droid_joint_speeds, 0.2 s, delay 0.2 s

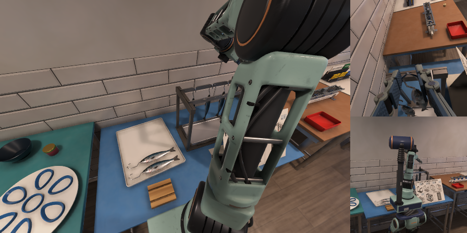R joints 42 14 22 95 -65 55 -90, 494 -408 482, 16 -80 -58, -98 -18 -3, 29. Torso joints 342. Base. Head -19 44. Camera -2 108 742, 68 -24 -69, -33 -94 0

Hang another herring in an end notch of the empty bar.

[-0.11, 0.18, -0.10, 0.16, -0.24, -0.02, 0.41, 0.81, 0.000, 0.000, 0.000, 0.00, 0.00, 0.00]
